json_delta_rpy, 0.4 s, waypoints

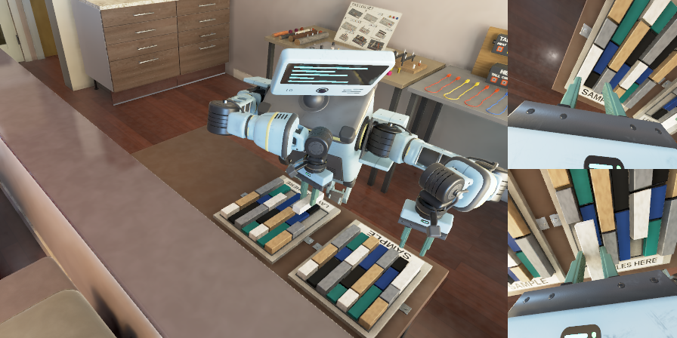R 387 112 92, 0 0 -100, -28 -96 1, 28. L 475 433 140, 0 -1 -100, 0 -100 1, 40. Base. Camera 1289 375 842, -73 -37 -58, -49 87 6

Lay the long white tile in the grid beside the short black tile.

{"right": {"position": {"x": 1.6, "y": 25.6, "z": -17.7}, "rotation": {"roll": 0.3, "pitch": -0.2, "yaw": 0.1}, "grip": 0.18}, "left": {"position": {"x": -0.1, "y": -0.3, "z": 0.2}}}
